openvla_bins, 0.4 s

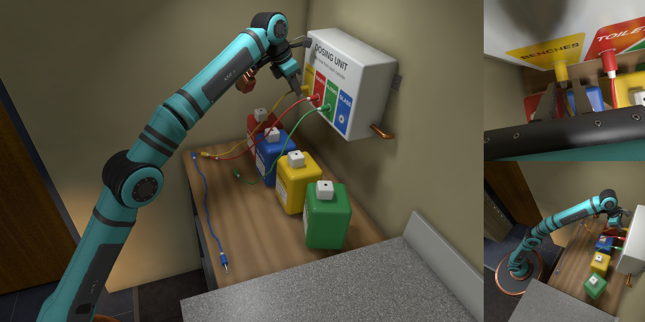R 176 -233 1054, 45 62 65, 30 58 -76, 25. Camera 1630, -2 -79 -61

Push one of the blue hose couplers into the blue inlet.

127 127 127 127 129 127 59
